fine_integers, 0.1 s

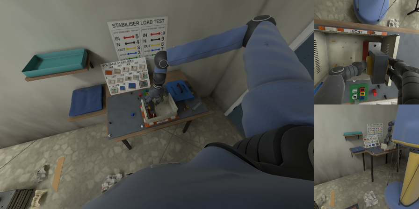R 612 -156 929, 0 14 -99, 0 99 14, 50, tips 0 -10 175, 15 63 180, -15 63 180. Base. Head -17 53. Camera 129 -29 1583, 58 -18 -80, -30 -96 0
61246,-15627,92950,51,31327,2248,5014,0,-980,17503,1517,6283,17988,-1517,6284,18004,0,0,0,-3004,9183

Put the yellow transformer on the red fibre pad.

61253,-15696,92816,57,31317,2390,3520,0,1109,16374,1517,4612,18062,-1517,4645,18073,1,-1,0,-2997,9182
